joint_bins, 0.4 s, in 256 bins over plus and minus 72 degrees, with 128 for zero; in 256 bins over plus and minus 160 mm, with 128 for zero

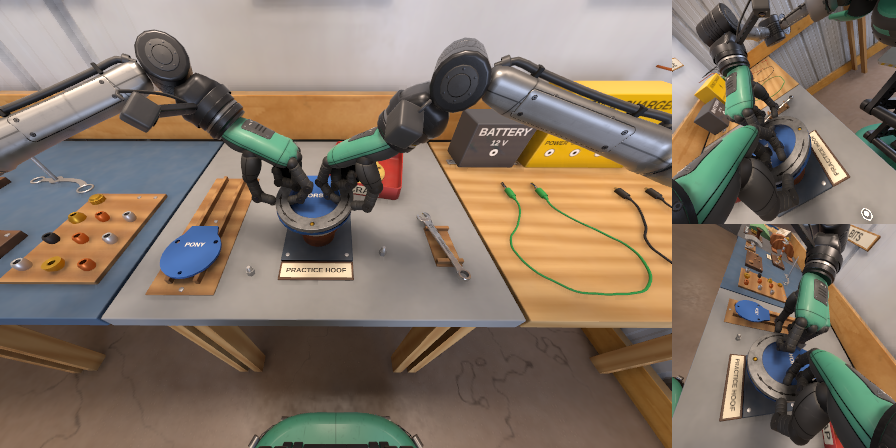R joints 99 45 -74 114 92 -67 11, 461 -16 117, -10 4 -99, 50 86 -2, 10, tips 17 29 108, 18 62 109, 6 45 63, -10 43 56, -22 42 51. L joints 97 51 -72 102 119 -76 -39, 469 87 117, -12 -6 -99, 1 100 -6, 11, tips 19 -28 108, 21 -62 108, 6 -45 63, -10 -43 56, -22 -42 51. Torso joints 171. Base. Head 0 34. Camera 184 0 372, 68 0 -73, 0 -100 0

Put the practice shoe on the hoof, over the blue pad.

126 130 129 129 129 131 126 0 128 128 128 128 128 128 128 128 128 128 128 128 128 128 128 130 126 127 127 127 126 130 0 128 128 128 128 128 128 128 128 128 128 128 128 128 128 128 128 128 128 128 128 128
